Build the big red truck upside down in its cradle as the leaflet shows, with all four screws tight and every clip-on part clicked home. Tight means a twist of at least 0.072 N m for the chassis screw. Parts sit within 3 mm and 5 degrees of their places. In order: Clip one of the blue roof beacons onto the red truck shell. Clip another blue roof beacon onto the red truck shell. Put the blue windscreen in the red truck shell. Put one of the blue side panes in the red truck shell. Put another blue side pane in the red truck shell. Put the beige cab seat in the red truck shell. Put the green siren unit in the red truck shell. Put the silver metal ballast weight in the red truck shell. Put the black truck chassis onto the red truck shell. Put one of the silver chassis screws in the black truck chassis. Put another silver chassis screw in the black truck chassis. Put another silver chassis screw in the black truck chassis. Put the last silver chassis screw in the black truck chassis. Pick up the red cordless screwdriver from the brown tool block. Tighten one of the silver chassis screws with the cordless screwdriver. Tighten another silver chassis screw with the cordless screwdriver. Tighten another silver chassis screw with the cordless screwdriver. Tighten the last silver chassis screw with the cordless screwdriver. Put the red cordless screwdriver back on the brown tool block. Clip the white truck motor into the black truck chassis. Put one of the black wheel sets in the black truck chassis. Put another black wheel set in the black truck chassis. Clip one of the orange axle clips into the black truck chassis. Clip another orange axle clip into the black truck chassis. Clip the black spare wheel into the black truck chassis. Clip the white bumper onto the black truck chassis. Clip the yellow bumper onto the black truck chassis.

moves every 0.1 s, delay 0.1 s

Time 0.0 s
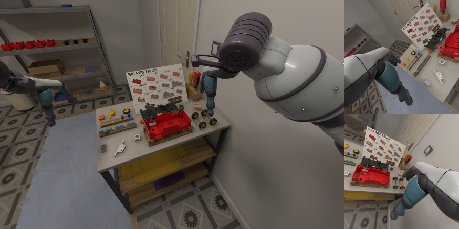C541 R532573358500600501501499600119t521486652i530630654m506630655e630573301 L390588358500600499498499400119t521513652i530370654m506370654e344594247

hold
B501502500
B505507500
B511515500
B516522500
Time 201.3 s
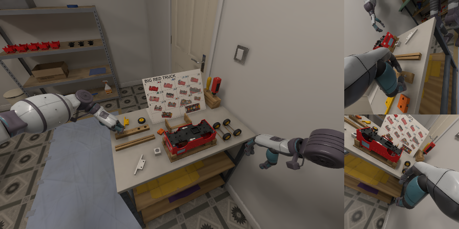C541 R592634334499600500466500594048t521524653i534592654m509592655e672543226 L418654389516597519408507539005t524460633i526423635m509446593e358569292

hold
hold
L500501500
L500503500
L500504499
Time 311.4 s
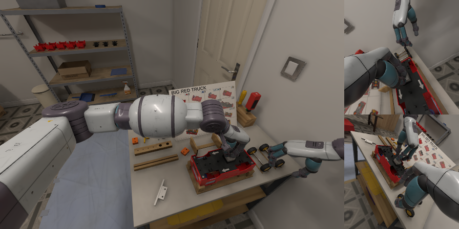C541 R608625318500600500425500566056t522520653i533596655m509596654e672551201 L562627335503600499404503472001t521455653i534435655m509432655e420574328

L500505500t500495500
L500508500t500495500
L500508500t500497499i499502499m500502499
L500509500t500495498i499502499m500502499
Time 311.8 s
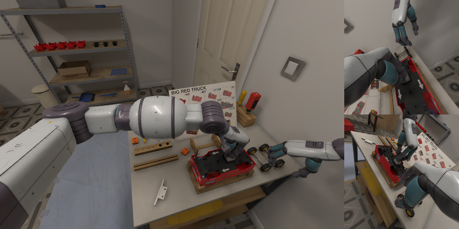C541 R608625318500600500425500566056t522520653i533596655m509596654e672551201 L563629335503600500404503473000t521450654i534437655m509436654e420575328

L499509500
Lt500497499
hold
L498509500
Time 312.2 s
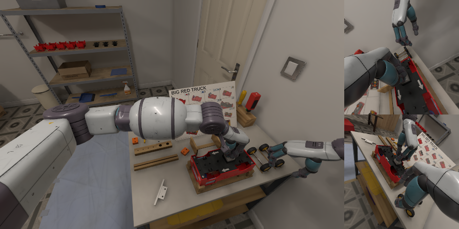C541 R608625318500600500425500566056t522520653i533596655m509596654e672551201 L563629335504600500404504473000t521450653i533437654m509437654e420576328

hold
hold
R502505515499507502500t500496500i500503500m501504500 L499501500i500499500m500499500
R504510529497515504500t500493500i500507500m501507500 L498492500t501502500i501495500m500496500
R506516543496522506500t500490500i500510500m500510500 L494480502t500507500i501492500m500491500
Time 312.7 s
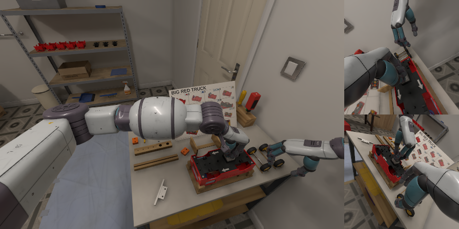C541 R609627324497600498432500574062t521517653i533599655m509599654e672549206 L562628335503600499404503472000t521450653i533436654m509435654e420575328

R506520548497526507500t500489500i500511500m500511500 L486471504t500509500i501489501m500490500
R505520543498524506500t500488500i500511500m500511500 L470473505500500501500i500492500e473479498
R504518534499520505500t500488500i500511500m500511500 L455481506e459481492
R503515525500514504500t500488500i500511500m500511500 L446488507500500501500e450486486
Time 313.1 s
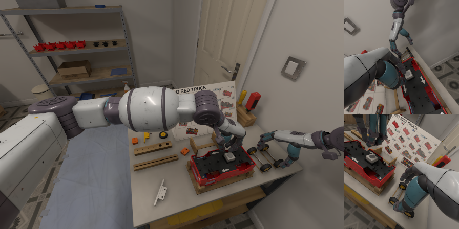C541 R610635341487599495460499592090t521503653i533613655m509613654e672543222 L551618337502600500404502472012t521458653i534426654m509426654e409568327

R502513517501510502500t500489500i500511500m500511500 L441494508e447491481
R502511511501507501500t500489499i500510499m500511500 L440499509499499502500e446493477
R501509507501505501500t500491499i500505500m500510500e499502507 L440504510e448494474
R501507505i500505499 L441510509e451496471
